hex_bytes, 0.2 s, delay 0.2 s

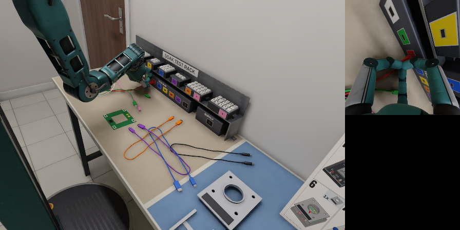R -77 523 949, 46 77 45, 88 -32 -36, 0, tips 0 -9 137, 5 3 136, -9 5 137. Base. Camera 554, 6 60 80, 100 -9 0

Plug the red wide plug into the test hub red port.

83482A82E800800800FFF800800800800800800800800800800800800
